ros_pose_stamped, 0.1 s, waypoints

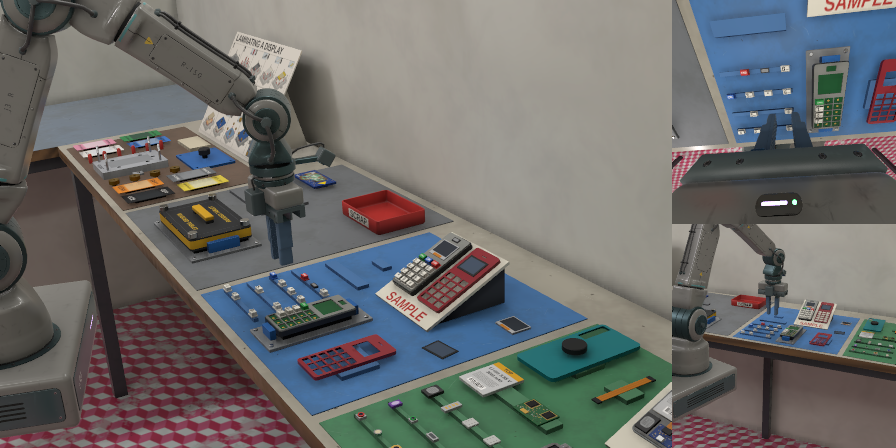R 500 -11 94, 0 0 -100, 30 -95 0, 21. Base. Camera 404 -1283 631, 13 92 -36, 98 -17 -7
pose: {position: {x: 0.5004, y: -0.0112, z: 0.0938}, orientation: {x: 0.988, y: 0.153, z: 0.002, w: 0.002}}
gripper: {position: 0.0210}
base: {forward: 0.0000, left: 0.0000, turn_left: 0.000}

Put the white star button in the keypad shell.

pose: {position: {x: 0.5086, y: 0.0201, z: 0.0578}, orientation: {x: 0.988, y: 0.153, z: 0.000, w: 0.000}}
